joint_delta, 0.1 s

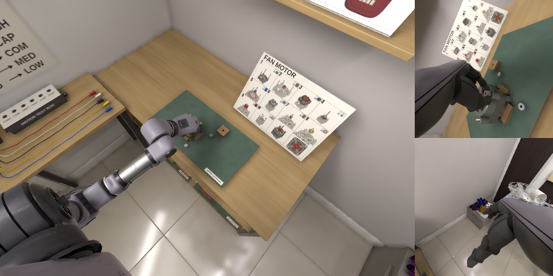R joints -3 7 135 -21 -100 67, 402 -362 246, 31 13 -94, 39 -92 0, 96, tips 15 -12 123, 26 105 124, 5 106 125, -16 106 122, -40 102 103. L joints -14 23 115 16 -51 -20, 448 375 105, 26 28 -92, -89 43 -12, 3, tips 16 -33 124, 21 -58 125, 5 -44 65, -12 -41 57, -27 -39 52. Torso joints 480. Base. Head 43 63. Camera 206 43 833, 33 31 -89, 68 -73 0

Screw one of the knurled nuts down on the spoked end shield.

R501499499498501499500 L497641483815539266497t501486495i499514494m500499498r500499499l500499499 B500500500
